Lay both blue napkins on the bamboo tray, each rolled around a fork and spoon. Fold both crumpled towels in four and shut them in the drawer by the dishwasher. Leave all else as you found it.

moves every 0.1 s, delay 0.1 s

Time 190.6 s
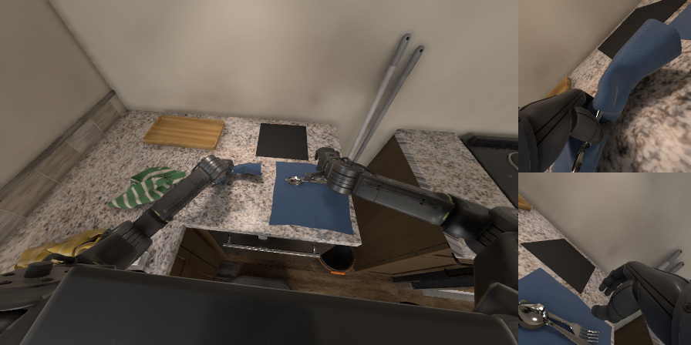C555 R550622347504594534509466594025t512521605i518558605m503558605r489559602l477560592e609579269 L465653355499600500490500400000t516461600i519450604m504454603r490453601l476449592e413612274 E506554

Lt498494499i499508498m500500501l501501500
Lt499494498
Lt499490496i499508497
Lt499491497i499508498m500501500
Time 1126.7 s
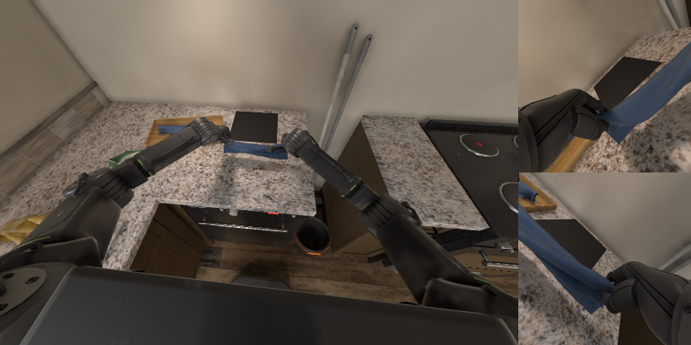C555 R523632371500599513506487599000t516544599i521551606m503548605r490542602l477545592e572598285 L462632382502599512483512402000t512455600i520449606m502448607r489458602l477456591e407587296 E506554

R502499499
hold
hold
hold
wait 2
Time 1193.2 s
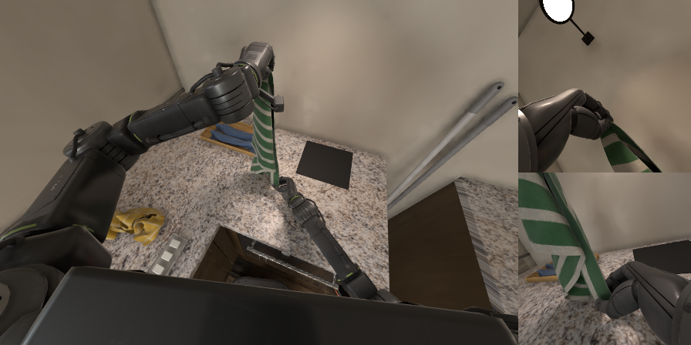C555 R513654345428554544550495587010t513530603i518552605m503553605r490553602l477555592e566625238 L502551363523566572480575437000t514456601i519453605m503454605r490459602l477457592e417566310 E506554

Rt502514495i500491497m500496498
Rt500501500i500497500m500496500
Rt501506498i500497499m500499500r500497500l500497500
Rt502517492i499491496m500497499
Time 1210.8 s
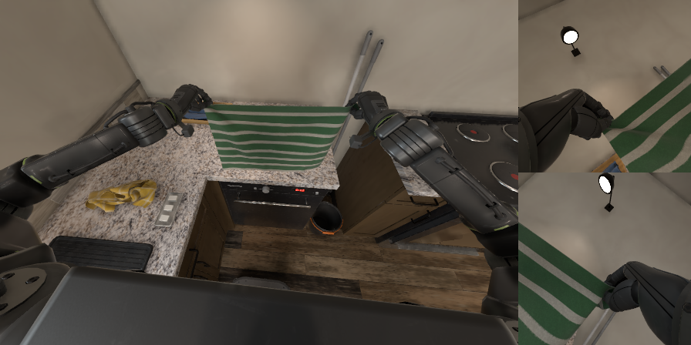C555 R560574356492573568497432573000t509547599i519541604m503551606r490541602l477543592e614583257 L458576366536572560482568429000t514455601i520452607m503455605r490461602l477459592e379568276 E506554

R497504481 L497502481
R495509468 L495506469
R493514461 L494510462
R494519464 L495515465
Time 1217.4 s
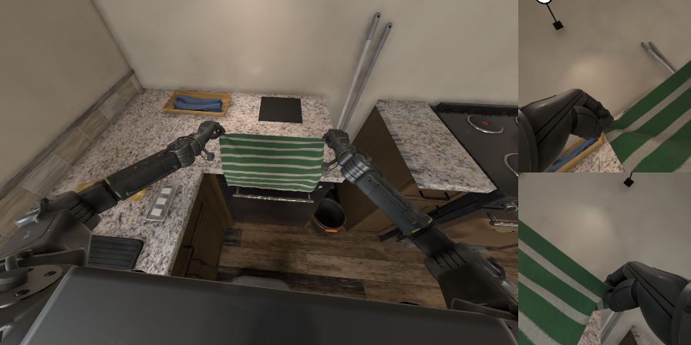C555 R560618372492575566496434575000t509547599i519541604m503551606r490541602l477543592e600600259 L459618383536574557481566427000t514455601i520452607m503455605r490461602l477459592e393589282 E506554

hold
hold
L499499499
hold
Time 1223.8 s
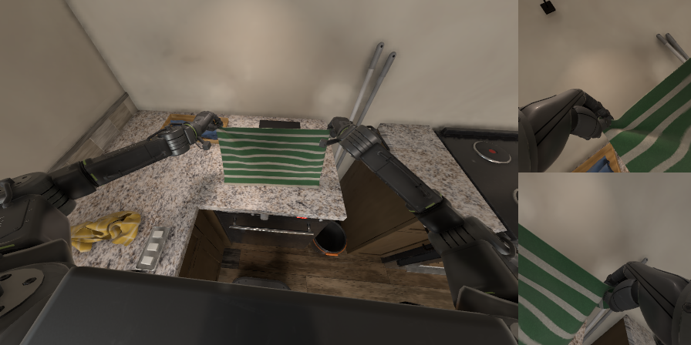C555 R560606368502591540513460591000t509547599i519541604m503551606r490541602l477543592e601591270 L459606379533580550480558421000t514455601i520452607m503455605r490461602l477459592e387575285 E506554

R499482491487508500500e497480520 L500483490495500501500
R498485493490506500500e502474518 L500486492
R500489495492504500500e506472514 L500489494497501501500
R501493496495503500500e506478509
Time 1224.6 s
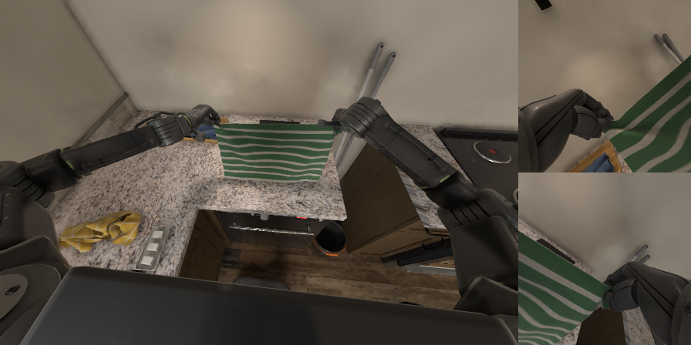C555 R560599364506598521525478594000t509547599i519541604m503551606r490541602l477543592e602579278 L458599375532584544478552417000t514455601i520452607m503455605r490461602l477459592e384567285 E506554

hold
hold
hold
hold
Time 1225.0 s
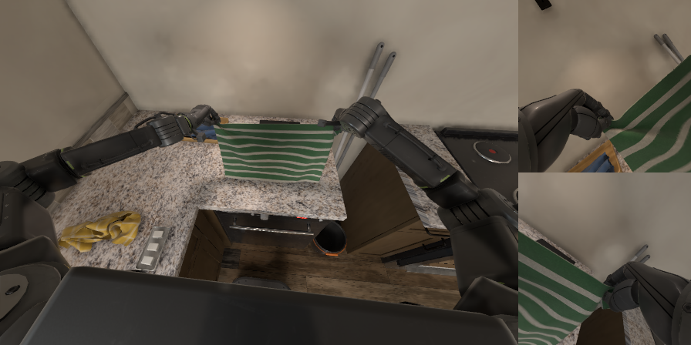C555 R560599364506598521525478594000t509547599i519541604m503551606r490541602l477543592e602579278 L458599375532584544478552418000t514455601i520452607m503455605r490461602l477459592e384567285 E506554

hold
hold
hold
hold
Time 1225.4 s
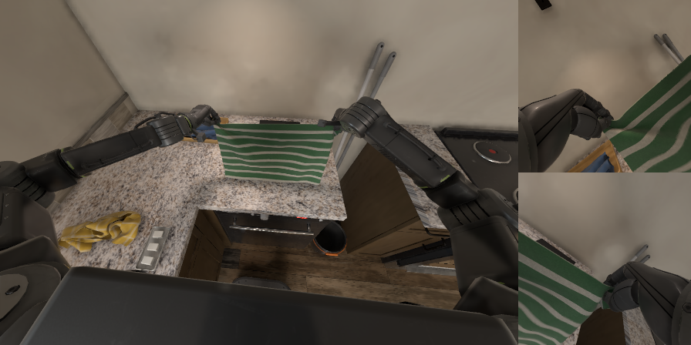C555 R560599364506598521525478594000t509547599i519541604m503551606r490541602l477543592e602579278 L458599375532584544478552418000t514455601i520452607m503455605r490461602l477459592e384567285 E506554

hold
hold
hold
hold
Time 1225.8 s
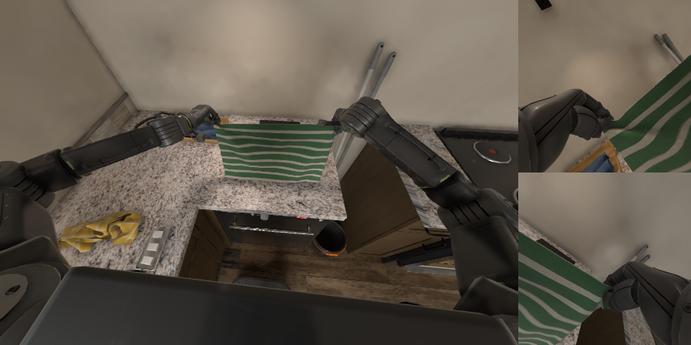C555 R560599364506598521525478594000t509547599i519541604m503551606r490541602l477543592e602579278 L458599375532584544478552418000t514455601i520452607m503455605r490461602l477459592e384567285 E506554

hold
hold
hold
hold
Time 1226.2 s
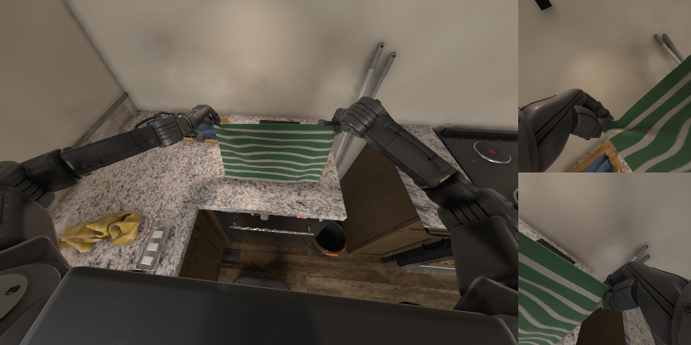C555 R560599364506598521525478594000t509547599i519541604m503551606r490541602l477543592e602579278 L458599375532584544478552418000t514455601i520452607m503455605r490461602l477459592e384567285 E506554

hold
hold
hold
hold
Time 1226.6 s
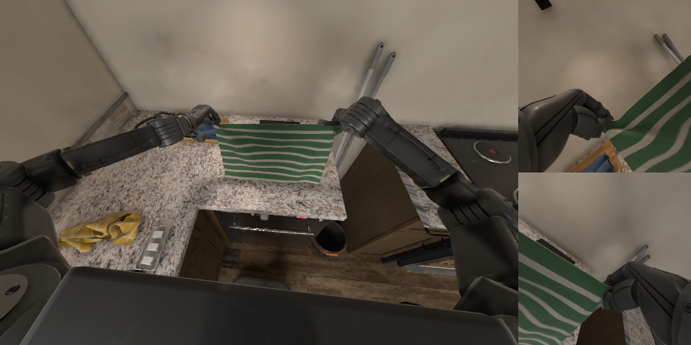C555 R560599364506598521525478594000t509547599i519541604m503551606r490541602l477543592e602579278 L458599375532584544478552418000t514455601i520452607m503455605r490461602l477459592e384567285 E506554

hold
R499503499500500501500 L499500499
R498506500499500501500e500497502 L498502499
R495511501e500494504 L495505500500499500500
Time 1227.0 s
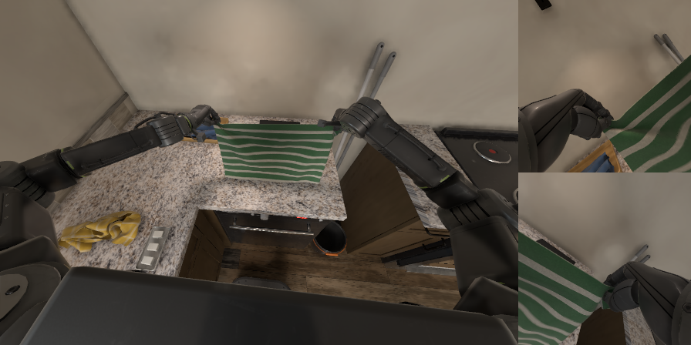C555 R560600364506598521525478594000t509547599i519541604m503551606r490541602l477543592e602579278 L458599375532584544478552418000t514455601i520452607m503455605r490461602l477459592e384567285 E506554

R494513502499500501500e499491506 L493507501
R491514503499500501500e497493507 L491507503
R490513503e494496508 L490507504
R488512504 L489507504
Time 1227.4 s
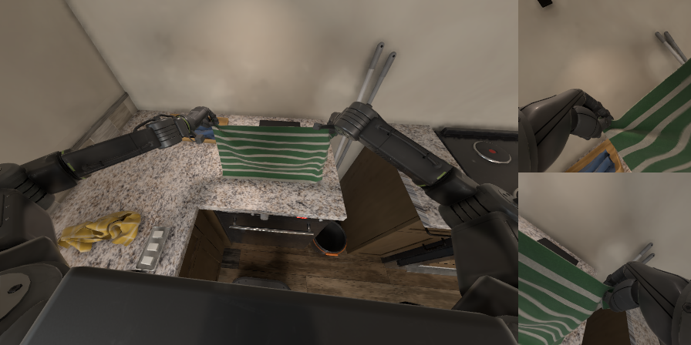C555 R557604366505598520525480595000t509547599i519541604m503551606r490541602l477543592e602577279 L456602376532584544479552417000t514455601i520452607m503455605r490461602l477459592e384568284 E506554

R488510505 L487507504
R486509506 L486507505
R485508506 L485506506
R484508507 L484506507
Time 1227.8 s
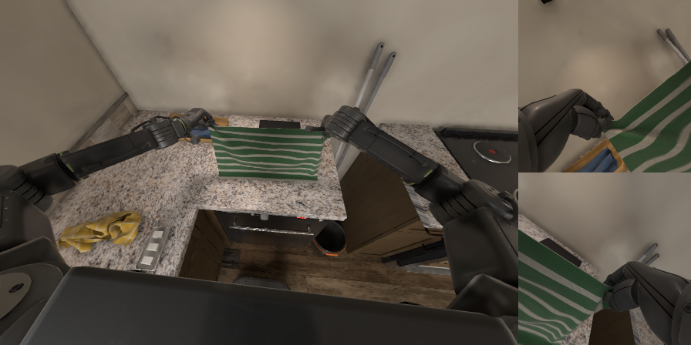C555 R553608368504598519525480595000t509547599i519541604m503551606r490541602l477543592e599578282 L451605378532584544479552417000t514455601i520452607m503455605r490461602l477459592e383568283 E506554

R483507507 L483505508
R483505507 L483505508
R484503507 L484504507501500500500
R487501506 L487503505
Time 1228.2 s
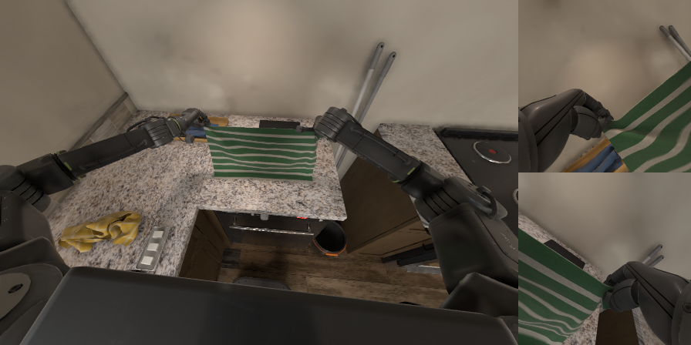C555 R547610370505598519525480595000t509547599i519541603m503551606r490541602l477543592e594580285 L446607381532584544479552417000t514455601i520452607m503455605r490461602l477459592e383567283 E506554

R491500504 L490502504
R495499502 L494501502
hold
hold
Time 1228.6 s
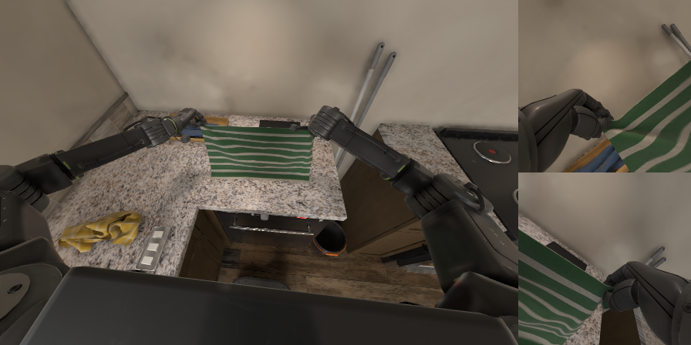C555 R544610372505598519525480595000t509547599i519541603m503551606r490541602l477543592e591580287 L442608383532583545479553418000t514455601i520452607m503455605r490461602l477459592e383567283 E506554

hold
hold
hold
R501500498 L502499498
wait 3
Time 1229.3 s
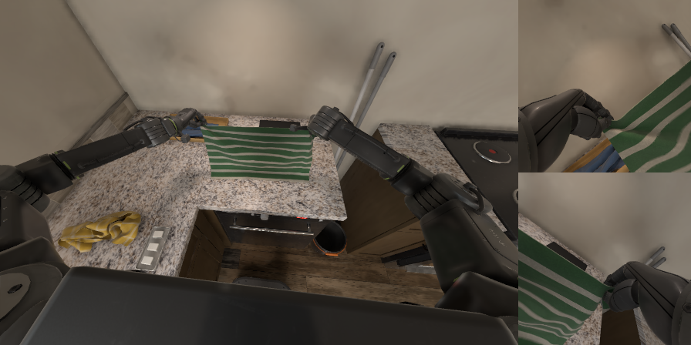C555 R544611372505598519525480595000t509547599i519541603m503551606r490541602l477543592e591580288 L443608383532583545479553418000t514455601i520452607m503455605r490461602l477459592e383567283 E506554

R501499498
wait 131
R502502501 L501502500499500500500
R504505504501499499500 L502505502499499499500
R505510509502498499500 L503509505498499499500
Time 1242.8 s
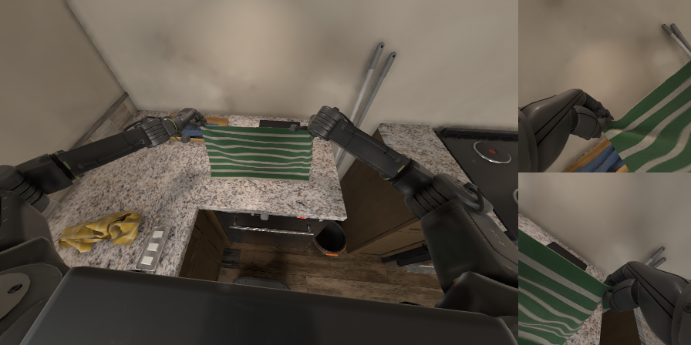C555 R544611372504598520525480595000t509547599i519541603m503551606r490541602l477543592e591580287 L443608383532583545479553418000t514455601i520452607m503455605r490461602l477459592e383567283 E506554

R507513512502497499500 L504512507497499499500
R507516514503497500500 L504515509497499499500
R507516514503498499500 L503515510497499499500
R506517514504498499500 L503516510498499499500
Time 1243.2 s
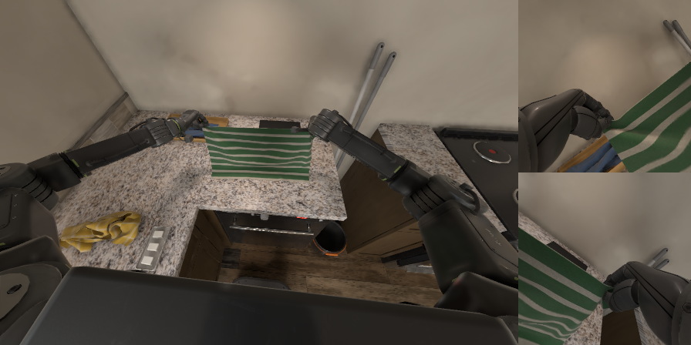C555 R546615376505598521522478595000t509547599i519541604m503551606r490541602l477543592e590582287 L443612385533584543480550416000t514455601i520452607m503455605r490461602l477459592e385569285 E506554

R505517514504499499500e493503503 L503516510498499499500
R504517514504499499500 L503517510
R504517514504499499500 L502516510498499500500
R503517514504500499500 L502517511
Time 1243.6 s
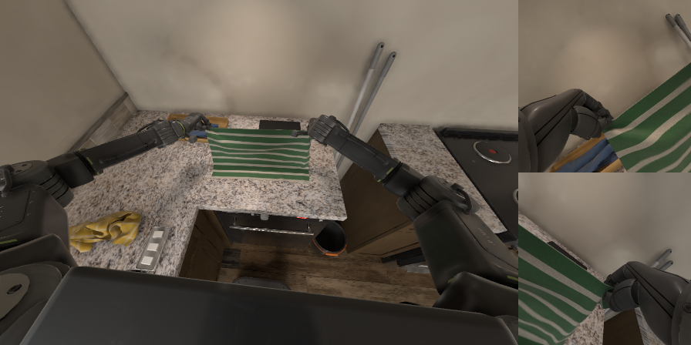C555 R547621382506597525520474594000t509547599i519541603m503551606r490541602l477543592e588583288 L444617389534585541482548414000t514455601i520452607m503455605r490461602l477459592e389571289 E506554

R503517514505500499500 L501517511
R502517514505500499500 L501517512
R502517515505500499500 L501518512499500501500
R501517515505500499500 L501518512
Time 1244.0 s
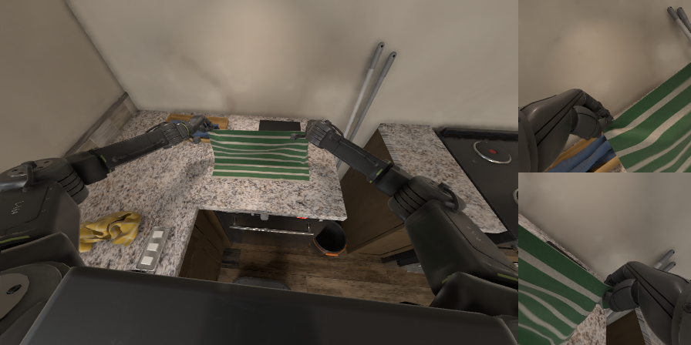C555 R548626387507595530519470593000t509547599i519541603m503551606r490541602l477543592e584585289 L445624393534585540482547414000t514455601i520452607m503455605r490461602l477459592e393573292 E506554

R501518514505500499500 L500518512
R501518513505500500500 L501519511
R501518512505500500500 L501519510
R502516512505501500500 L501517509
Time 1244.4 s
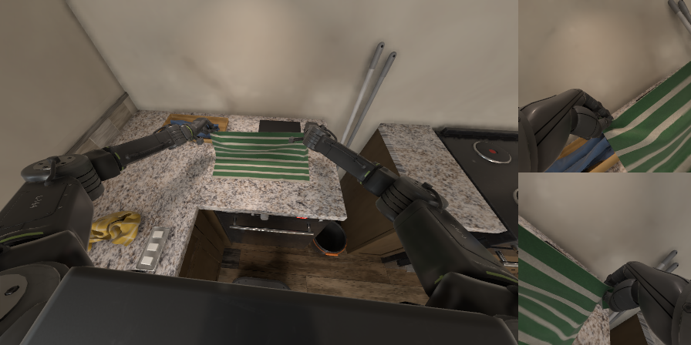C555 R548633393508594535519465592000t509547599i519541603m503551606r490541602l477543592e579588290 L445630398533586539482546413000t514455601i520452607m503455605r490461602l477459592e399575297 E506554

R501515510504501499500 L501516507
R501512507503500499500 L501513505
R501509504502500499500 L501509503
hold
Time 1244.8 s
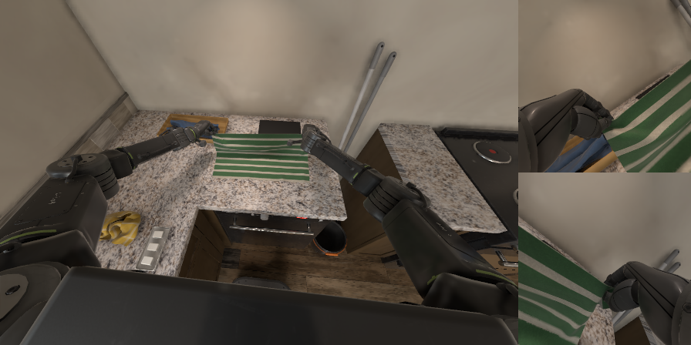C555 R548638397508592539519461590000t509547599i519541603m503551606r490541602l477543592e573589292 L445636401533586539482546413000t514455601i520452607m503455605r490461602l477459592e405578300 E506554

L501501499
hold
hold
R501499499
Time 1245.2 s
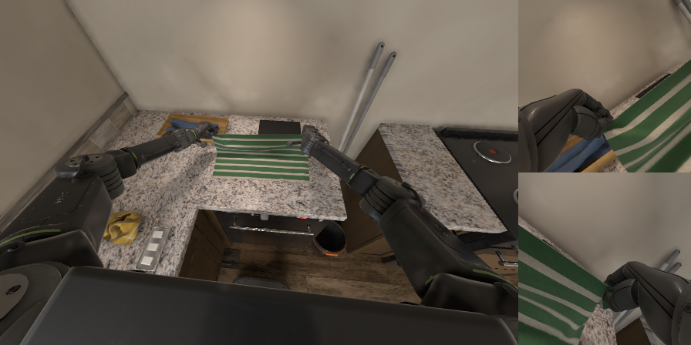C555 R548639398509591540519460590000t509547599i519541603m503551606r490541602l477543592e571590292 L445637402533586539482546413000t514455601i520452607m503455605r490461602l477459592e406578300 E506554

hold
hold
hold
R502500494501500500500 L501500494
R503500490 L502500490
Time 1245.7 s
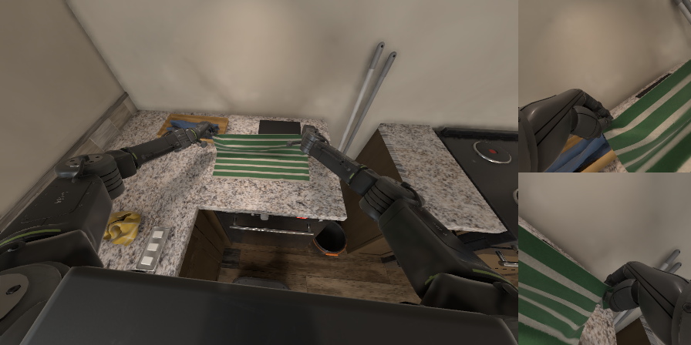C555 R548639398509591540519460590000t509547599i519541603m503551606r490541602l477543592e571590292 L445638402533586539482546413000t514455601i520452607m503455605r490461602l477459592e406578300 E506554

R504501484502500500500 L503502485
R504502480503500500500 L504503481501501499500
R504504478503500500500e517507487 L503504479
R503505477503500500500 L503505478502500499500
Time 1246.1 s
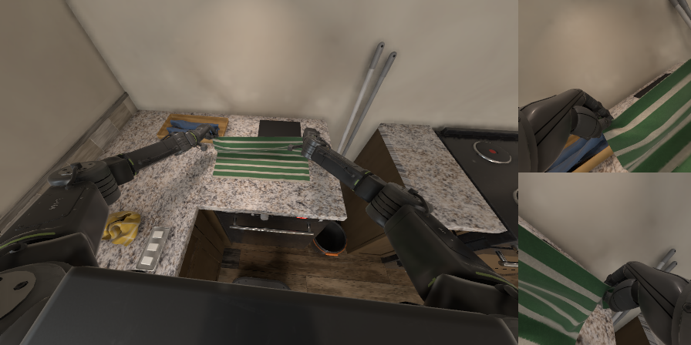C555 R549640393509590542519457589000t509547599i519541603m503551606r490541602l477543592e575592289 L446638398534586539482547413000t514455601i520452607m503455605r490461602l477459592e403581297 E506554

R502506478503500500500 L502506479502500500500
R501508479 L501508479502500500500
R500509480502500500500 L500508479
R500510480502500500500 L499510479502500500500
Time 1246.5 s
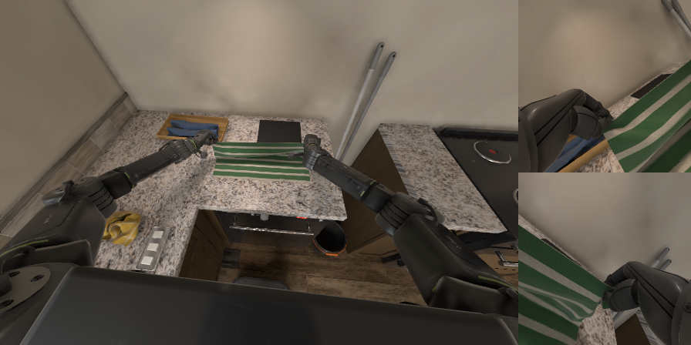C555 R549642386509589544518455587000t509547599i519541603m503551606r490541602l477543592e581595284 L446641391534585541482548414000t514455601i520452607m503455605r490461602l477459592e400587290 E506554

R500511481502500500500 L499511480
R500512481502500499500 L499512480502500499500
R500513482502500499500 L499513481
R500513482502500499500 L499513481502500499500
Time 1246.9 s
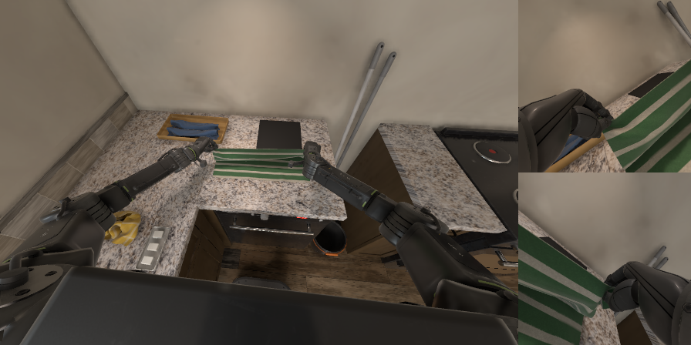C555 R549646381510588546518453586000t509547599i519541603m503551606r490541602l477543592e583598280 L446645385534584542482550415000t514455601i520452607m503455605r490461602l477459592e398593284 E506554

R499513483503500500500 L499514482
R500514483 L500514482502500500500
R500514483503500500500 L500515483
R500515484e501507491 L500516483502500500500
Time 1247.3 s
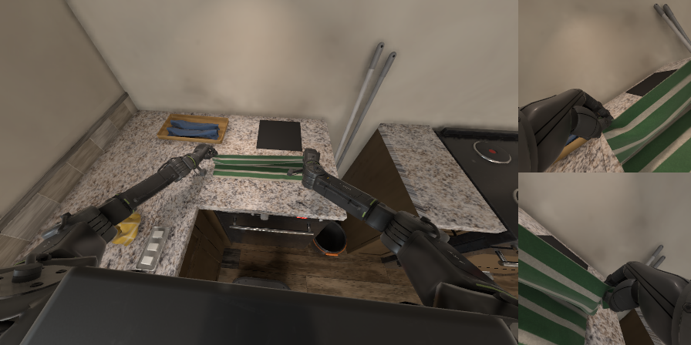C555 R549651375510587549518450585000t509547599i519541603m503551606r490541602l477543592e584602276 L445650379535583544483551416000t514455601i520452607m503455605r490461602l477459592e398598278 E506554

R500515485503500499500e500506492 L500516484502500500500
R500516485503500499500 L499517484502500500500
R500516486503500499500 L500517485502500499500
R500516486503500500500 L499517486502500499500
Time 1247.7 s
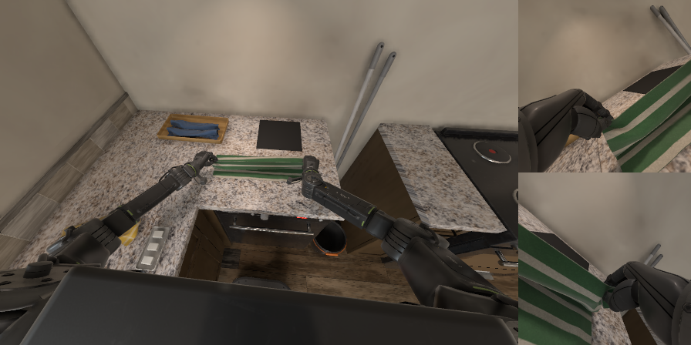C555 R549656371511585552518447583000t509547599i519541603m503551606r490541602l477543592e584604273 L445655374535582545483553417000t514455601i520452607m503455605r490461602l477459592e399604272 E506554

R500515488503500500500 L500517488503500500500
R500513489503500500500 L500515489
R500511491 L500512491502500500500
R500508493502500499500 L500509493
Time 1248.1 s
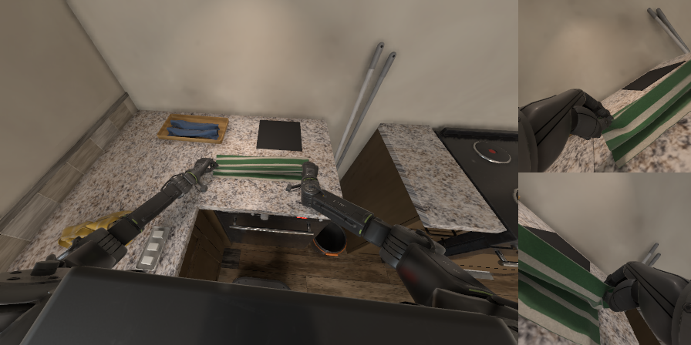C555 R548661367511583554517444581000t509547599i519541603m503551606r490541602l477543592e583607270 L445661371535581547483555419000t514455601i520452607m503455605r490461602l477459592e402608268 E506554

hold
L500502497501500500500
hold
L500499499
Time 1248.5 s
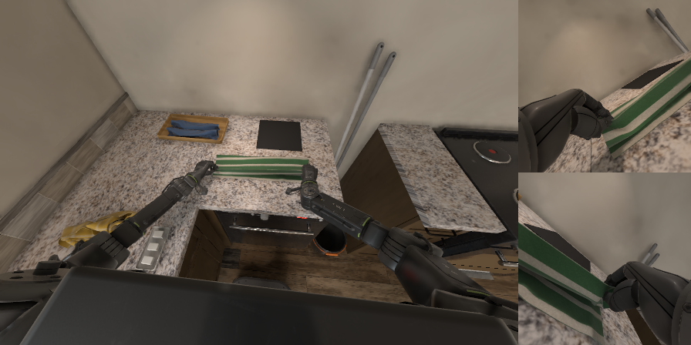C555 R548663366512582556517443581000t509547599i519541603m503551606r490541602l477543592e582608269 L445663370535580548483556419000t514455601i520452607m503455605r490461602l477459592e404610266 E506554

hold
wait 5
R501496501499500501500 L500495502499500500500
R501492504 L500490504
R501486508498500501500 L500483509498500500500
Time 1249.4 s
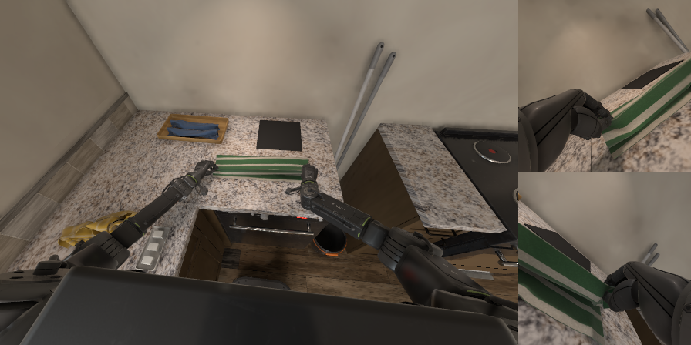C555 R548663366512582555517443581000t509547599i519541603m503551606r490541602l477543592e582608269 L445662370535580548483556419000t514455601i520452607m503455605r490461602l477459592e404610267 E506554

R501482511497500501500 L500479512497500501500
R502479513497499501500 L500476515497500501500
R502479514497499501500 L501477516497500501500
R502480515497500501500 L501478517497500501500
